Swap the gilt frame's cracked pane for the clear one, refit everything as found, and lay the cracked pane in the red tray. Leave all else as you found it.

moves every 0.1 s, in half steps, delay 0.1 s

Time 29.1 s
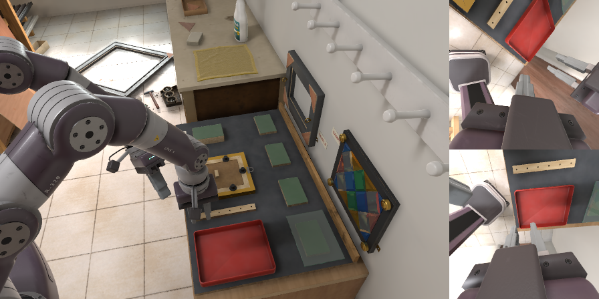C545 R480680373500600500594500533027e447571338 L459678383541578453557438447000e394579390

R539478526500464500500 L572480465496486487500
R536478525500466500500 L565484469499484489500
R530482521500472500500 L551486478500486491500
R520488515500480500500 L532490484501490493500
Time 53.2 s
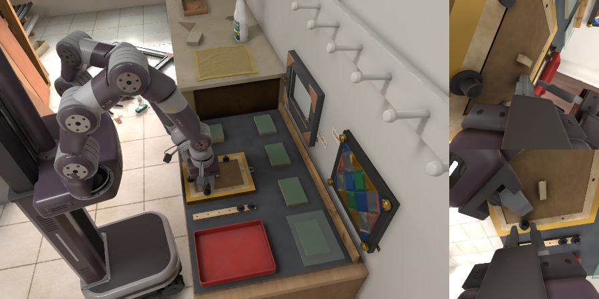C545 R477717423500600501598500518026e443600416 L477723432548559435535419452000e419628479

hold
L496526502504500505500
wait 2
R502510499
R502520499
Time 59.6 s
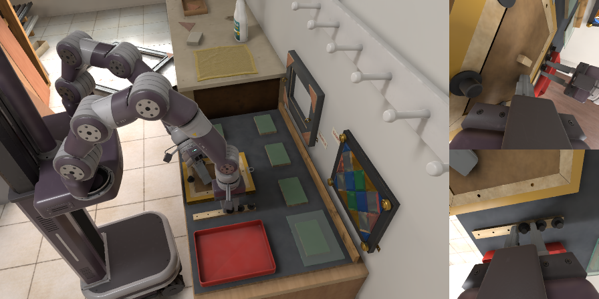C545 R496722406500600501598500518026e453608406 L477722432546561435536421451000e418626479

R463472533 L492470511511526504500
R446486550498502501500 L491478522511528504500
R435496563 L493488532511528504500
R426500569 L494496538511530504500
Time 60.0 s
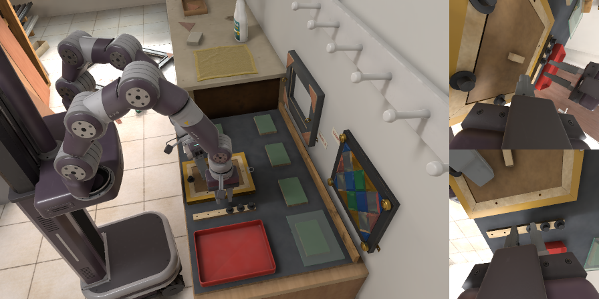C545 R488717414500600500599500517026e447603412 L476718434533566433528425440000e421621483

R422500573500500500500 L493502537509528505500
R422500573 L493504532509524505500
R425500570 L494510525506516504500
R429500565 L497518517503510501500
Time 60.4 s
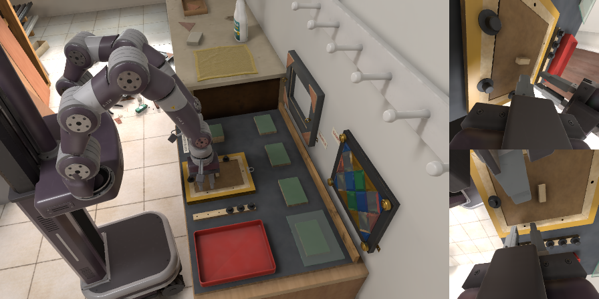C545 R473717428500600499599500517026e439599420 L476718441518572433518430431000e425621487

R446502553 L498526510
R462504536 L497528504
R478504519 L498526501
L500526500
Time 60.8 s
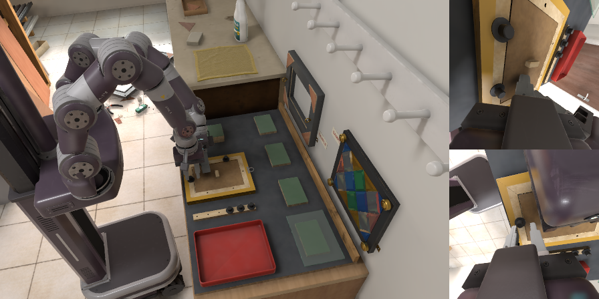C545 R463718438500600499599500517026e435598425 L475723443516572432516430430000e427625488

L500526500
L500526500
hold
L500524500505498502500
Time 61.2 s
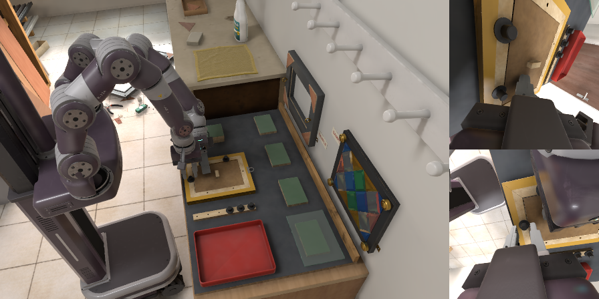C545 R462718438500600500599500517026e436598425 L475723443516571431515429431000e427626488

hold
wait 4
R504500500
hold
hold
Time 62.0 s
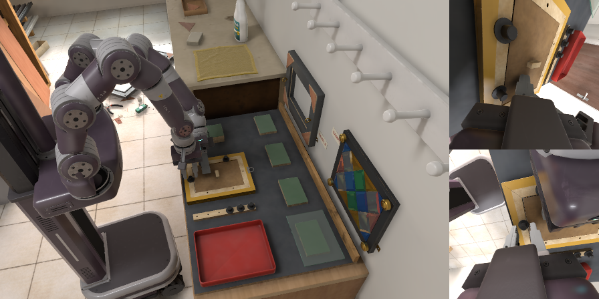C545 R462718438500600500599500517026e436598425 L475723443516571431516430431000e427626488

hold
R500510500
R500518500
R502522499
R502520499
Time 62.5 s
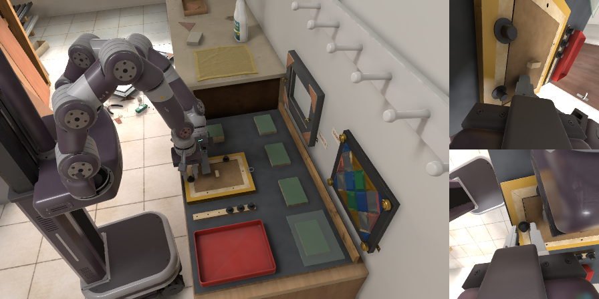C545 R462721438500600500599500517026e437600426 L475723443516571431516430431000e427626488

R502512499
hold
hold
R502502499500500500473
hold
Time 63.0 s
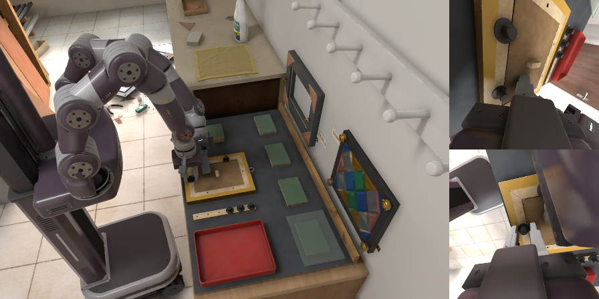C545 R462722438500600500599500517026e438601427 L475723443516571431516430431000e427626488

hold
hold
R503492501
R504476500
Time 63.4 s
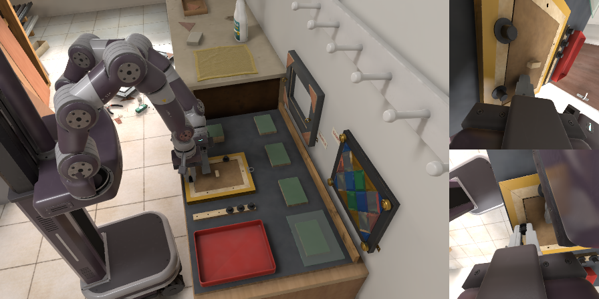C545 R462722438500600500599500517012e438601427 L475723443516571431516430431000e427626488

R505462497
R509460491
R520468477
R534484455
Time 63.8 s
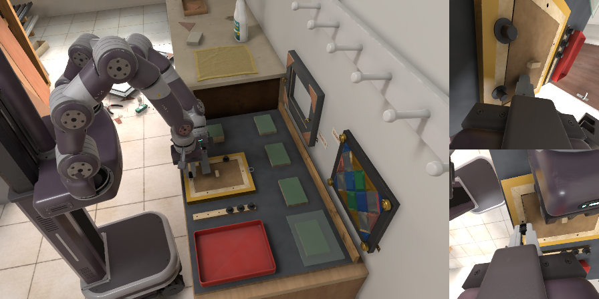C545 R464714436500600500599500517012e434596423 L475723443517571431516429431000e427626488

R547496437
R559502425
R563502419
R564502416
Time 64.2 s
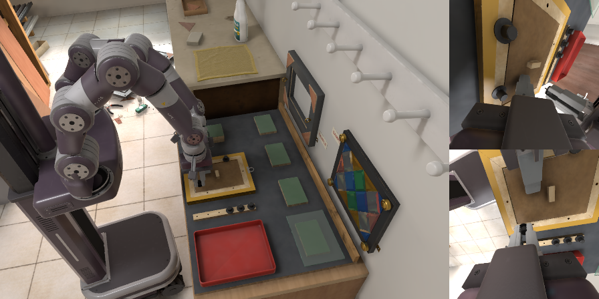C545 R475713421500600501599500517012e440597414 L475723443516571432516430431000e427625488

R560502418
R555502425
R545510441
R531522463
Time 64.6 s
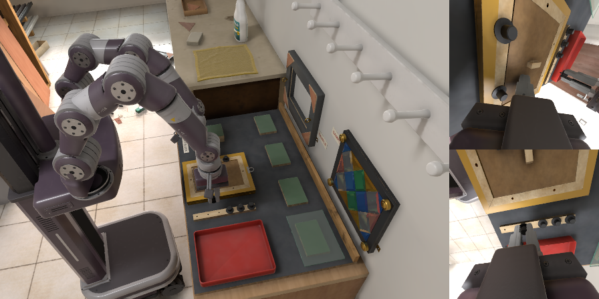C545 R485714406500600500599500517012e445601406 L475723443516571432516430431000e427625488

R517532481
R506536495
R502528499
R503514501
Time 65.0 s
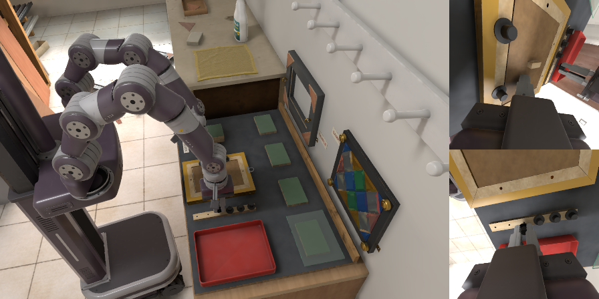C545 R488720404500600500599500517012e450605405 L475723443516571432516430431000e427625488

hold
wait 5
R499504503
R500508504
R499512507
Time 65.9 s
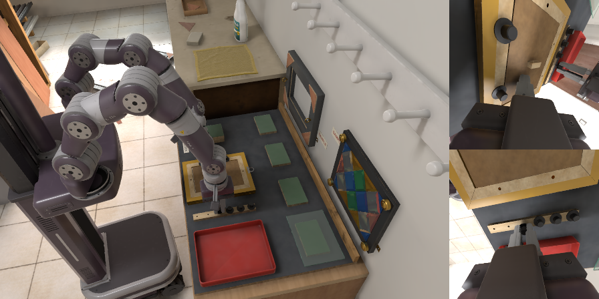C545 R487721404500600500599500517012e450606405 L475723443516571432516430431000e427625488

R502514508
R502514504
R501516502
R501512502
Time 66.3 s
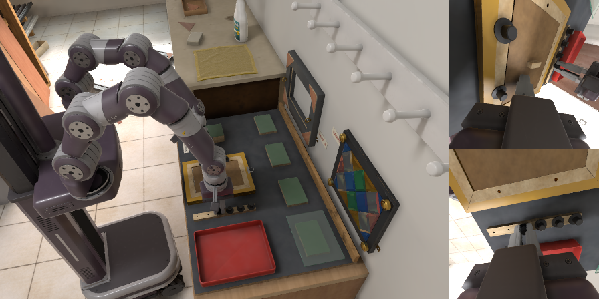C545 R487724404500600499599500517012e452608405 L475723443517571432516430431000e427625488

hold
hold
R503500501
hold
hold
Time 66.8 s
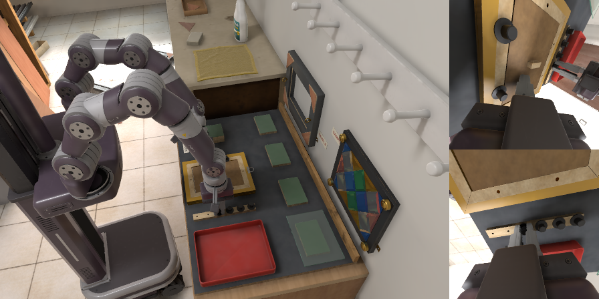C545 R487724404500600499599500517012e452608405 L475723443517571432516430431000e427625488

hold
R501500502500500500514
hold
hold
hold
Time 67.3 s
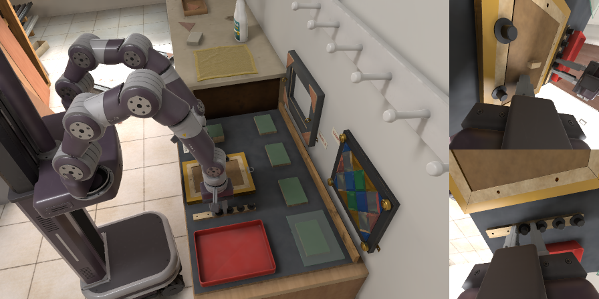C545 R487724405500600499599500517026e452608405 L475723443517571432516430431000e427625488

hold
R502492499 L500510500
R501478502 L500492500
R498464510 L503478505502494499500
R493458519 L509468514496484495500
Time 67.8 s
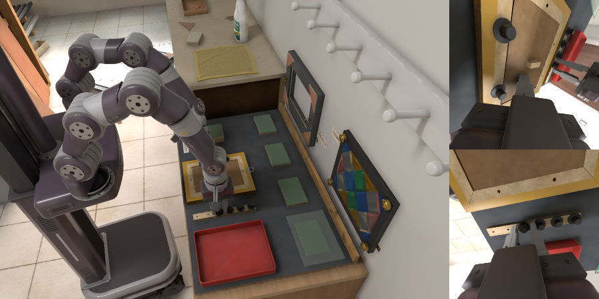C545 R488721405500600500599500517026e449605406 L476722443517572433517430430000e426623488

R485468538 L515472526491476495500
R478486561 L521486539488474494500
R475496583 L526496545488472494500
R474500593 L529496546488470494500
